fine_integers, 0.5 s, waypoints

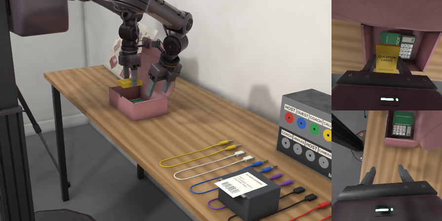R 353 -317 961, -4 42 -91, 100 8 0, 65. L 420 -42 914, 1 0 -100, -12 -99 0, 57. Base. Camera -505 -1442 1446, 58 73 -37, 78 -62 1
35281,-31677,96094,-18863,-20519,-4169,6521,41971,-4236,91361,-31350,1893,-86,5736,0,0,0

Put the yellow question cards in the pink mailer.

35279,-31693,96088,-18857,-20501,-4172,6521,43390,-4154,86625,-31374,1888,54,4947,12,-11,-1
